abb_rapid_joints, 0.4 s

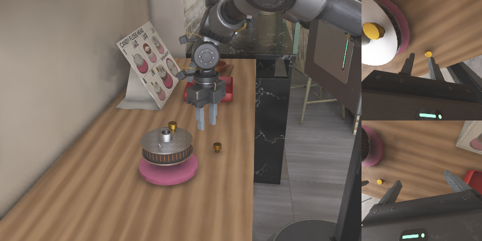R joints 115 25 -108 120 -69 -3 -10, 521 -144 147, 33 9 -94, 25 -97 0, 110. L joints 120 3 -128 100 -50 25 -49, 513 69 106, 0 0 -100, -81 -59 0, 36. Torso joints 705. Base. Camera 629 941 562, -4 -89 -45, -100 7 -5
T_ROB_R: MoveAbsJ [115.4,24.9,-107.9,119.6,-69.0,-3.0,-10.5], vmax, fine, tool0;
T_ROB_R: g_MoveTo 110.0;
T_ROB_L: MoveAbsJ [120.5,3.4,-127.6,99.7,-50.3,24.5,-49.3], vmax, fine, tool0;
T_ROB_L: g_MoveTo 36.5;
Set_torso [705.1];
Set_base [0.0,0.0,0.0];

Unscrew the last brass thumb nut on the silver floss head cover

T_ROB_R: MoveAbsJ [115.5,24.9,-107.8,119.6,-69.0,-2.8,-10.5], vmax, fine, tool0;
T_ROB_L: MoveAbsJ [121.6,1.8,-129.7,84.9,-54.0,34.8,-108.3], vmax, fine, tool0;
T_ROB_L: g_MoveTo 33.4;
Set_torso [704.0];
Set_base [0.2,0.0,0.0];
